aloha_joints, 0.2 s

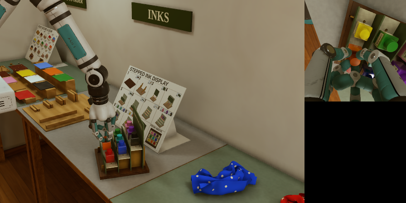R joints 37 31 120 5 24 14, 436 -271 984, 8 -1 -100, 56 -83 6, 25, tips 0 -25 146, 15 -5 148, -12 -17 93, -9 13 148, -16 -5 147. Torso joints 823. Base. Camera -87 -1325 1617, 53 75 -38, 82 -58 0
[0.646, 0.544, 2.098, 0.094, 0.425, 0.242, 0.16, 0.000, -0.025, 0.146, 0.015, -0.005, 0.148, -0.012, -0.017, 0.093, -0.009, 0.013, 0.148, -0.016, -0.005, 0.147, 0.823, 0.000, 0.000, 0.000]

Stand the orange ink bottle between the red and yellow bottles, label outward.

[0.644, 0.565, 2.089, 0.097, 0.412, 0.240, 0.06, 0.000, -0.025, 0.146, 0.005, -0.001, 0.143, -0.012, -0.017, 0.093, -0.004, 0.005, 0.143, -0.010, -0.001, 0.144, 0.823, 0.000, 0.000, 0.000]
